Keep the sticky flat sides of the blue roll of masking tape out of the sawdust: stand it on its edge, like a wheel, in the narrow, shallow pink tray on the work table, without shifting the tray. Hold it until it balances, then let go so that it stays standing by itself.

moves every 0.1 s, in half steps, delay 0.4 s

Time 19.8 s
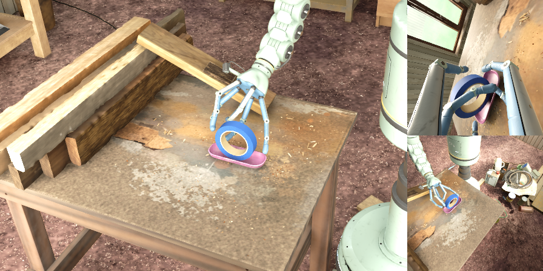C537 R501753584443548434565576499125t500463692i535489692m526536692r426602679l533511644e556664639

R536438551
R531428548
R527430540
R519442528
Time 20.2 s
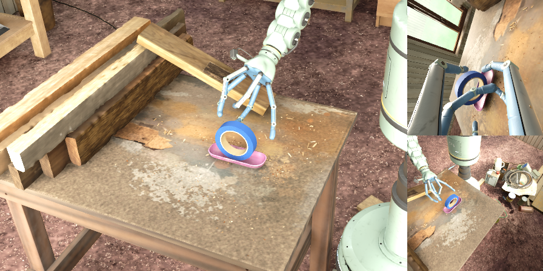C537 R507747593442549434565576499125t500463692i535489692m526536692r426602679l533511644e563659648

R511458519
R504476508
hold
hold
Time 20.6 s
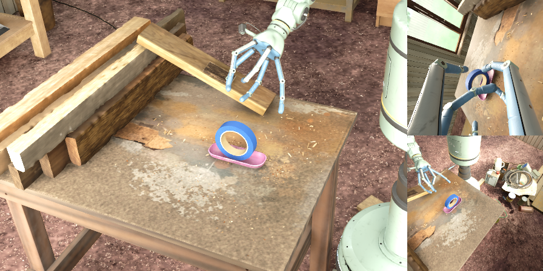C537 R514732602442549435565576499125t500463692i535489692m526536692r426602679l533511644e574646659

hold
hold
hold
hold
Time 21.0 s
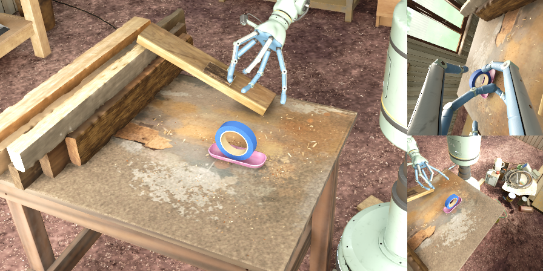C537 R515728604443549434565576499125t500463692i535489692m526536692r426602679l533511644e577640661

hold
hold
hold
hold
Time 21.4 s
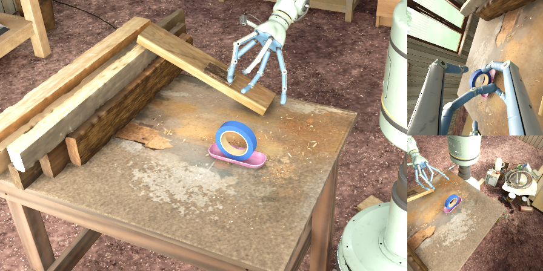C537 R515728604443548434565576499125t500463692i535489692m526536692r426602679l533511644e576641661

hold
hold
hold
hold
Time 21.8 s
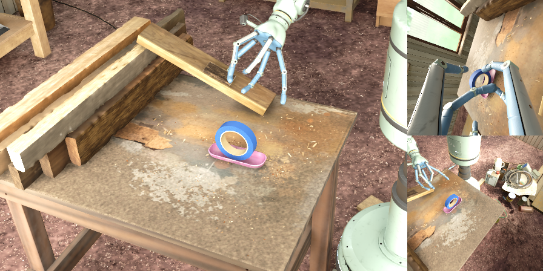C537 R515728604443548434565576499125t500463692i535489692m526536692r426602679l533511644e576641661

done
